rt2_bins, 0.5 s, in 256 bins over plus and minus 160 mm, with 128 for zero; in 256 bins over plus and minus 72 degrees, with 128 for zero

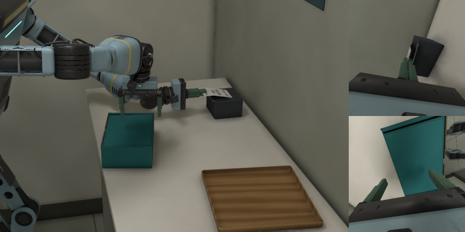R 530 5 140, 1 0 -100, -100 -4 -1, 110. L 739 296 92, 96 27 0, -1 1 -100, 0. Base. Camera 696 -1654 937, -3 90 -44, 100 4 1

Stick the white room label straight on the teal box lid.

0 127 128 128 128 128 129 93 127 127 139 128 128 128 254 128 128 128
